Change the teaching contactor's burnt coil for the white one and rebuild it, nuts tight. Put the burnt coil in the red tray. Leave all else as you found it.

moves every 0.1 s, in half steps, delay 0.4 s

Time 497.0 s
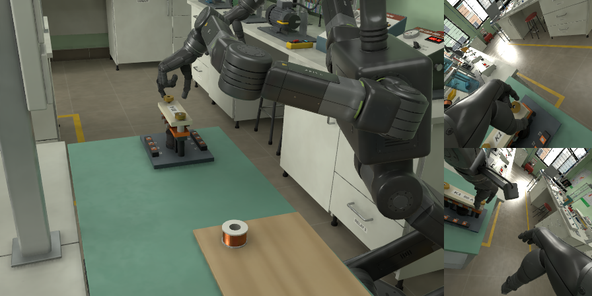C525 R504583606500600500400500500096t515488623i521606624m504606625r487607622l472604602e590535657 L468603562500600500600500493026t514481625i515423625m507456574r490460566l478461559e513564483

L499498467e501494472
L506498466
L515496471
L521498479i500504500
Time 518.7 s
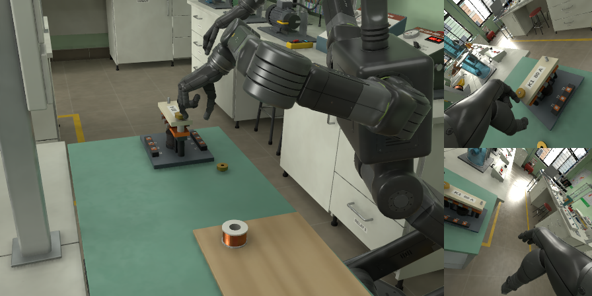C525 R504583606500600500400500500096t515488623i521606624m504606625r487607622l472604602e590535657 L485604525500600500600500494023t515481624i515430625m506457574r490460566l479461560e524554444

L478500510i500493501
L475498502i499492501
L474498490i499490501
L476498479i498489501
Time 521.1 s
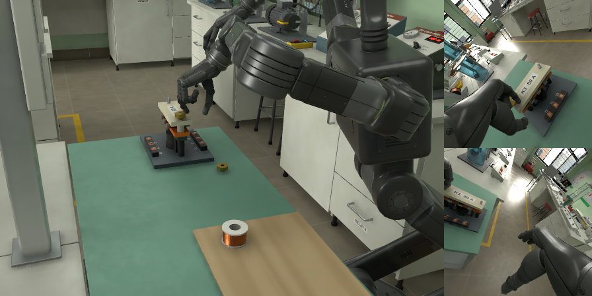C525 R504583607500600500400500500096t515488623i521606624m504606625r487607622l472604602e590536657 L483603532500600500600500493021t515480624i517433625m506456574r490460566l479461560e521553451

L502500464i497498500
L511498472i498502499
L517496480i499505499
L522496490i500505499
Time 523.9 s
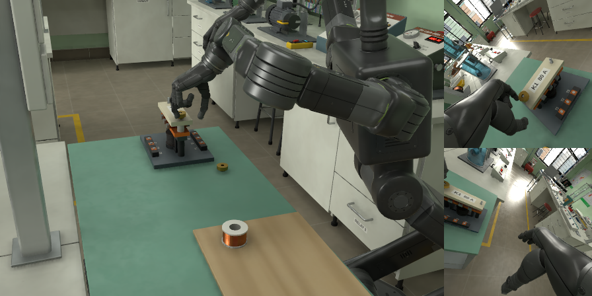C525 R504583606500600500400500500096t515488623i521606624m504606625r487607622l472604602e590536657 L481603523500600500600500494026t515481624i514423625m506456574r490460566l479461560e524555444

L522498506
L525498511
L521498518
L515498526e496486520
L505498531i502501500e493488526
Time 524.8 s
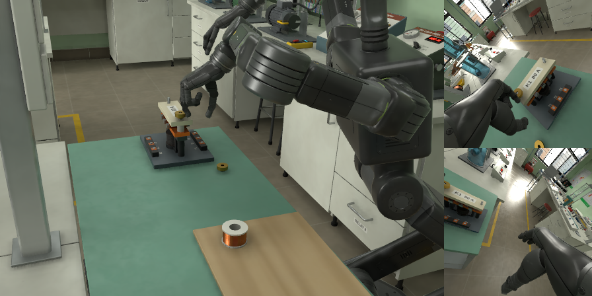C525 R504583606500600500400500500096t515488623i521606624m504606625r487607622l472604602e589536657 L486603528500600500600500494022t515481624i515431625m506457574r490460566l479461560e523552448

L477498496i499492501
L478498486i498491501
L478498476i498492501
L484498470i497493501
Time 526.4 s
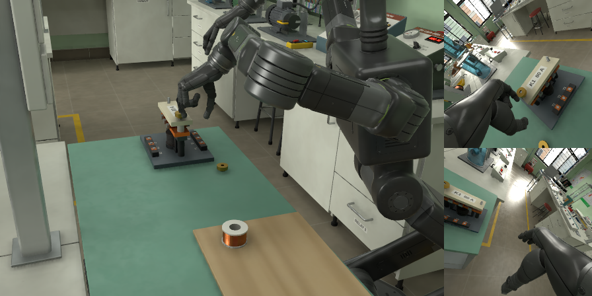C525 R504583606500600500400500500096t515488623i521606624m504606625r487607622l472604602e590536657 L485603524500600500600500494024t515481624i515426625m506456574r490460566l479461560e524554443

L481498515i499495500
L477498509i499494500
L474498499i499495500
L477498490i499496500
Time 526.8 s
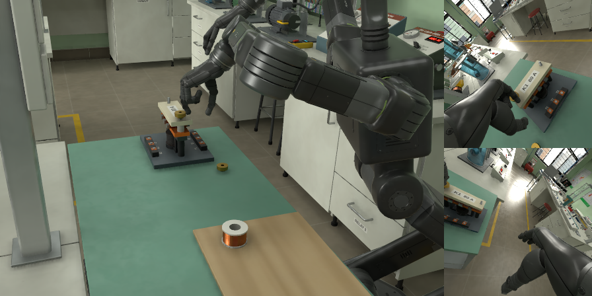C525 R504583606500600500400500500096t515488623i521606624m504606625r487607622l472604602e589535657 L485603530500600500600500494022t515481624i516430625m506456574r490460566l479461560e522552449

L484496478
L492498469i499500500
L502498467i500502500
L511498469
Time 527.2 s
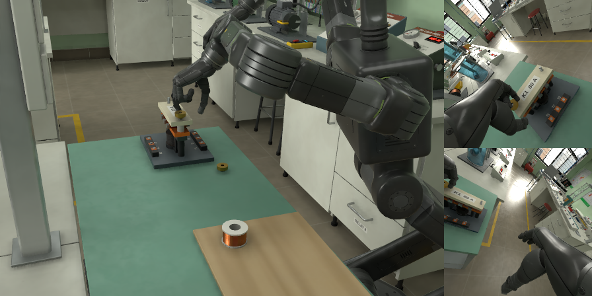C525 R504583606500600500400500500096t515488623i521606624m504606625r487607622l472604602e589535657 L479603532500600500600500494025t515480624i515424625m506456574r490460566l479461560e521554452

L518498476i501505500
L521498481
L526498488i501506500
L528498492e509488492
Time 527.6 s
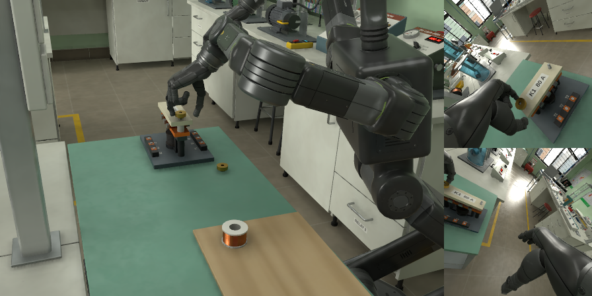C525 R504583606500600500400500500096t515488623i521606624m504606625r487607622l472604602e590535657 L478603526500600500600500494027t515480624i514422626m506456574r490460566l479461560e522555448

L527498505e503488505
L521496518
L510498528i500499500
L501496530
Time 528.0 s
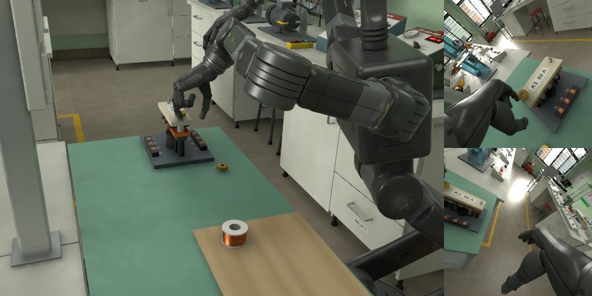C525 R504583606500600500400500500096t515488623i521606624m504606625r487607622l472604602e590535657 L483603523500600500600500494024t515481624i515426626m506456574r490460566l479461560e524555443

L495498527i499496500
L487500524i499494500
L481500515i499493500
L475498507i499492500
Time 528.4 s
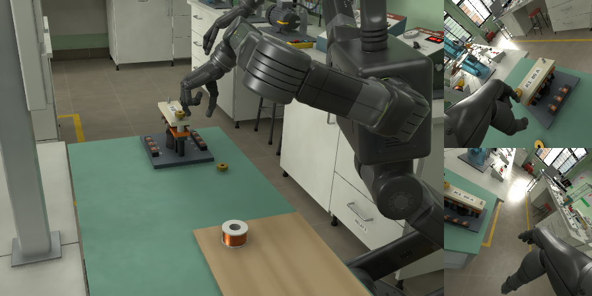C525 R504583606500600500400500500096t515488623i521606624m504606625r487607622l472604602e589536657 L486603527500600500600500494022t515481624i516430625m506456574r490460566l479461560e524553446

L473498498
L475498492i499496500
L485498493i499499500
Li500502500
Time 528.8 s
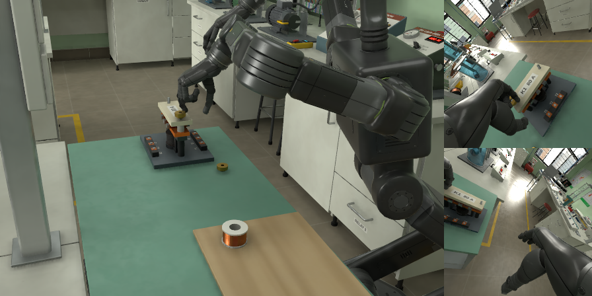C525 R504583607500600500400500500096t515488623i521606624m504606625r487607622l472604602e589535657 L482603532500600500600500494025t515480624i515425625m506456574r490460566l479461560e521553452

L501498498i500503500
Li501503500
hold
L501498490
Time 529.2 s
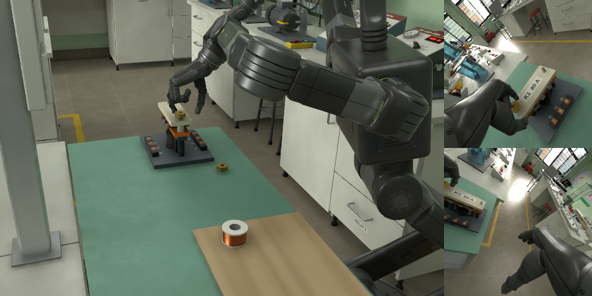C525 R504583606500600500400500500096t515488623i521606624m504606625r487607622l472604602e589536657 L479603531500600500600500494026t515481624i514422625m506456574r490460566l479461560e521554452

L497498479
L499498470
L506498468i499502500e512498474
L515498471e514494475
L521498479i500505500
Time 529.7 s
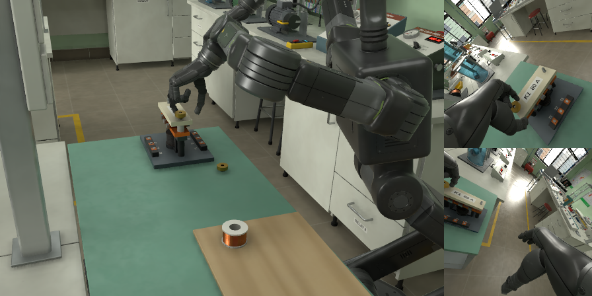C525 R504583606500600500400500500096t515488623i521606624m504606625r487607622l472604602e590536657 L478603531500600500600500494025t515481624i515425625m506456574r490460566l479461560e521554451

L526498485i501506500
L528498490
L527498500i501505500
L525498514
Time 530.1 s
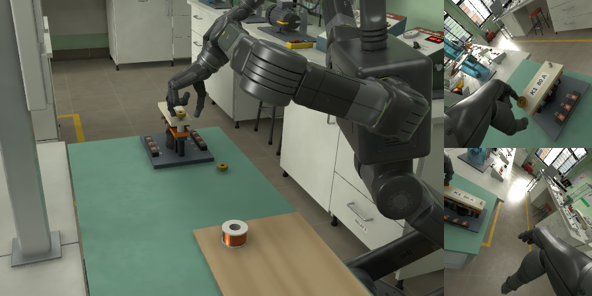C525 R504583606500600500400500500096t515488623i521606624m504606625r487607622l472604602e590535657 L479603525500600500600500494026t515481624i514422625m506456574r490460566l479461560e524554445

L517496523i500499500
L506498529
L496498529
L489498525i500495500
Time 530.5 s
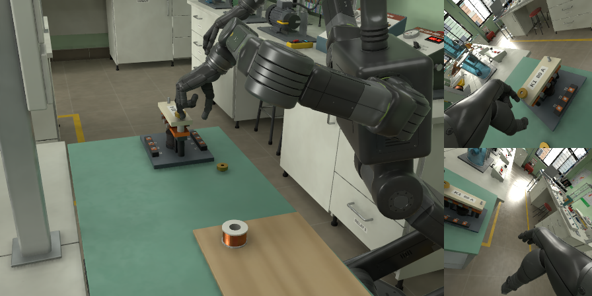C525 R504583606500600500400500500096t515488623i521606624m504606625r487607622l472604602e590535657 L484603523500600500600500494024t515481624i515427625m506456574r490460566l479461560e525554443

L483498520i499494501
L478500513
L476500503i499494501
L474498496i499497500
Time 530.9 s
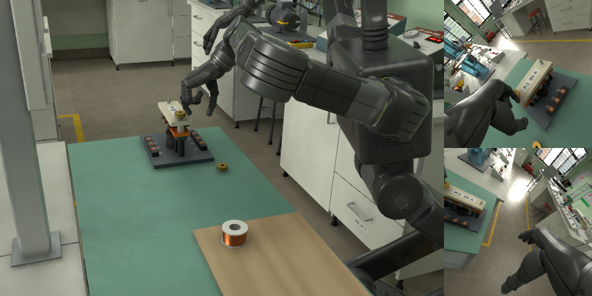C525 R504583606500600500400500500096t515488623i521606624m504606625r487607622l472604602e589535657 L486603529500600500600500494022t515481624i516430625m506456574r490460566l479461560e523553448

L472498486
L470500474i500501500e503506487
L475502473t499495500i500507500e505502485
Lt500489500i501513500
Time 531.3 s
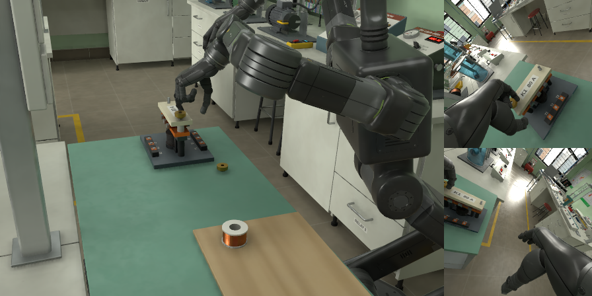C525 R504583606500600500400500500096t515488623i521606624m504606625r487607622l472604602e589535657 L481603532500600500600500494025t515480624i515424626m506456574r490460566l479461560e521554452

Lt500489500i501514500
L504498498t500498500i500503499
Lt500497499i500505498m500500498r500500499l500500499
Lt501495498i501507497m500500497r500500497l500500497
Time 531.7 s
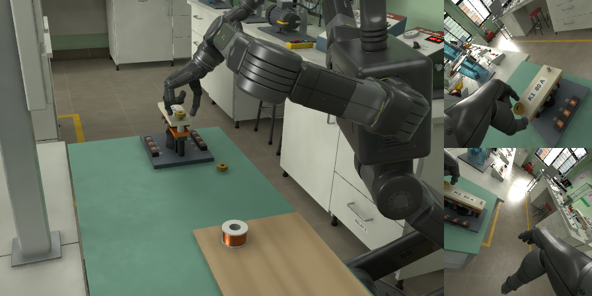C525 R504583606500600500400500500096t515488623i521606624m504606625r487607622l472604602e589535657 L475604529500600500600500494024t515480624i515425626m506456574r490460566l479461560e521555450

Lt501493498
Lm500500497r500500497l501500497
Lt500494499i500506499m500500497r500500497l501499498
Lm500500497l501499498
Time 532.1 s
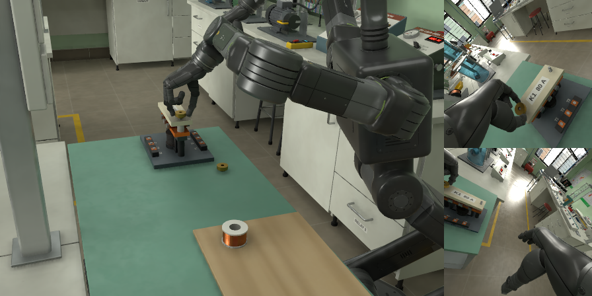C525 R504583606500600500400500500096t515488623i521606624m504606625r487607622l472604602e590535657 L475604528500600500600500494013t515473624i515433625m506456574r490460566l479461559e521555450

Lm500500497r500500497l500500498
L503498497500498500500m500500497l500500498
L503496497500486500500
L503496497500472500500m500500497r500499498l500499499
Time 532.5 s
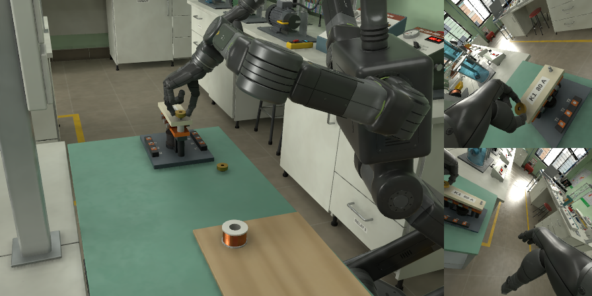C525 R504583606500600500400500500096t515488623i521606624m504606625r487607622l472604602e590535657 L475604528500600500600500494012t515472624i516434625m506456570r490460562l479461556e521555450

L501494498500464500500
L501492498500462500500
L503486500500462500500m500499500r500498499l500499499
L503482497500462500500
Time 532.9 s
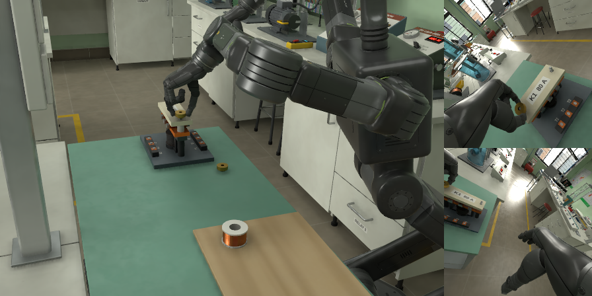C525 R504583606500600500400500500096t515488623i521606624m504606625r487607622l472604602e590535657 L475603528500600500600500500012t515472624i515434625m506456566r490460559l479460553e521554452

L501480498500462500500e500478537
L503482500500464500500
L503488500499478502500
hold
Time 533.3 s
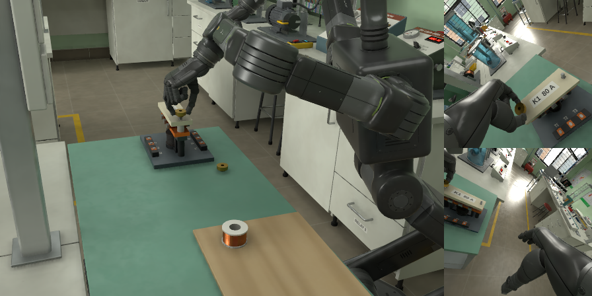C525 R504583606500600500400500500096t515488623i521606624m504606625r487607622l472604602e590535657 L475602528500600500597500524012t515472624i515434625m506456564r490459558l478459553e520552457

hold
L501498496500500500500
hold
hold
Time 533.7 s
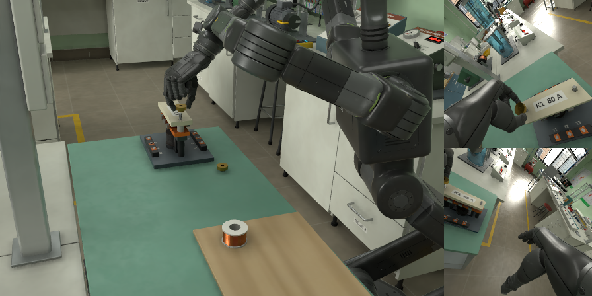C525 R504583606500600500400500500096t515488623i521606624m504606625r487607622l472604602e590535657 L475599529500600500589500546012t515472624i515434625m506455564r490458557l478459552e520549464

hold
hold
L501492487
L495488472500502500500
L489490443500504500500
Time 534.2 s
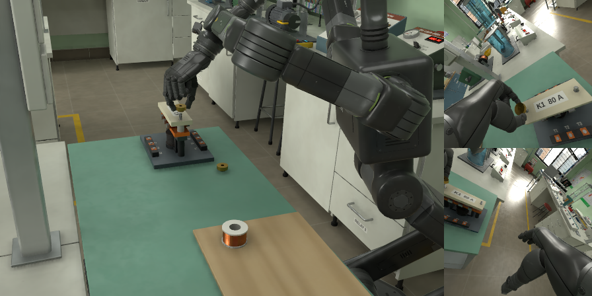C525 R504583606500600500400500500096t515488623i521606624m504606625r487607622l472604602e590535657 L475599528500600500589500547012t515472624i515434625m506455565r490458557l478459552e520549463

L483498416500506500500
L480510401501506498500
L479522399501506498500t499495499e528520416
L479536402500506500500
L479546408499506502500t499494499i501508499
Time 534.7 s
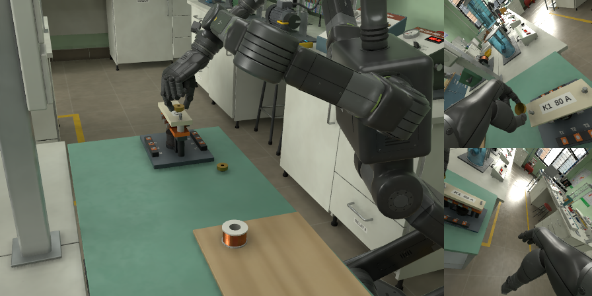C525 R504583606500600500400500500096t515488623i521606624m504606625r487607622l472604602e590535657 L474598523500600499589500545012t515472624i515434625m506455565r490458557l478459552e521549458

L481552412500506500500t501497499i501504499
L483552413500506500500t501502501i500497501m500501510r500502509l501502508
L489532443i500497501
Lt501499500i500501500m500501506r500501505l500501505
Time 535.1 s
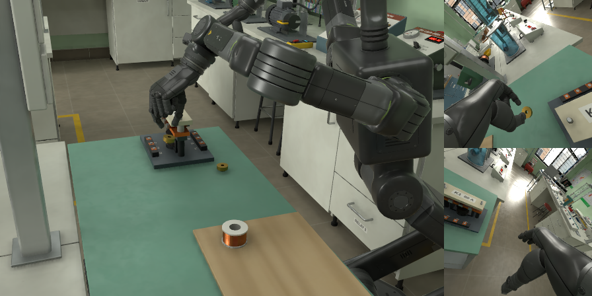C525 R504583606500600500400500500096t515488623i521606624m504606625r487607622l472604602e590535657 L469604500500600500591500541006t514468623i516439624m506455564r490458557l478459552e527556437

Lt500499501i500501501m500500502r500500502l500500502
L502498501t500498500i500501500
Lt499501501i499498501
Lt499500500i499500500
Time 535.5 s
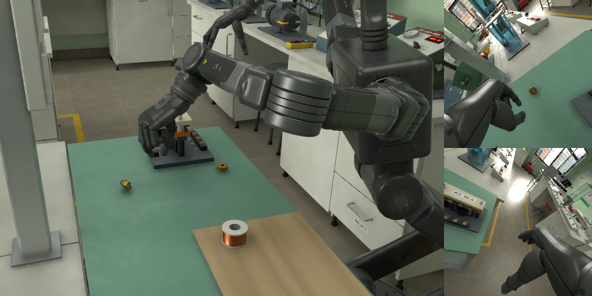C525 R504583606500600500400500500096t515488623i521606624m504606625r487607622l472604602e590535657 L465613486501600500593500538006t515468624i516438625m507457572r490460564l479461558e532562428

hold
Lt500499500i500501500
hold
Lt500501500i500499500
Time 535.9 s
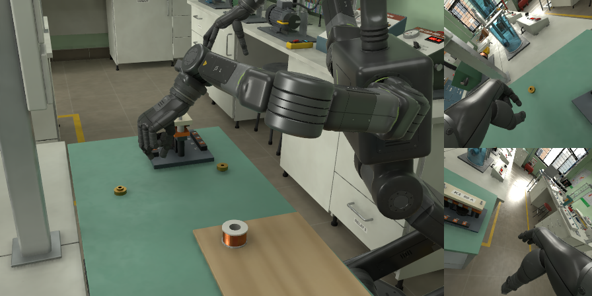C525 R504583606500600500400500500096t515488623i521606624m504606625r487607622l472604602e590535657 L465613486500600500593500538005t515467624i516439625m507457574r490460566l479461560e532562428

L500498497504500501500t500506500i499494500
L497502495507500504500t500512500i499488500
L491508489515502505500t501512500i500488500
L482514487522502508500
L478518483529502512500t500504500
L475522481534502513500
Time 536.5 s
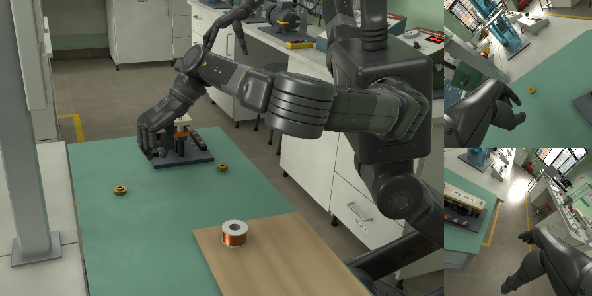C525 R504583606500600500400500500096t515488623i521606624m504606625r487607622l472604602e590535657 L465613485499600502593500538012t515472624i515434626m507457574r490460566l479461560e532563427

L475522481534502513500
L475522481534502513500
L473522482534502513500
L473522482534502513500
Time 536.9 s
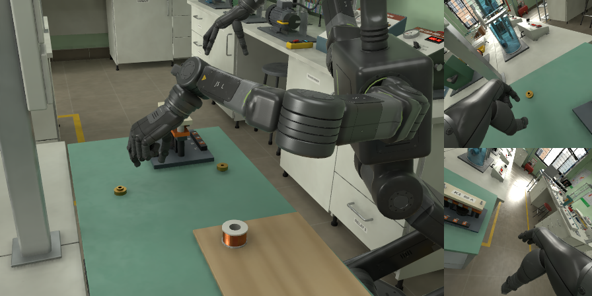C525 R504583606500600500400500500096t515488623i521606624m504606625r487607622l472604602e590535657 L460616484494598518593500536024t515480624i515426625m507457574r490460566l479461560e535567422

L473524482532502512500
L475524481532502512500e519526485
L476522485534502513500
L479522490532500512500
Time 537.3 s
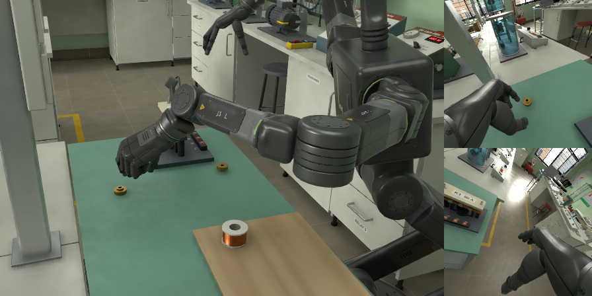C525 R504583606500600500400500500096t515488623i521606624m504606625r487607622l472604602e590535657 L454621481485590541594499535024t515481624i515426625m507457574r490460566l479461560e541576415

L484522497522500508500
L486522507512500505500
L491514511
L496506507
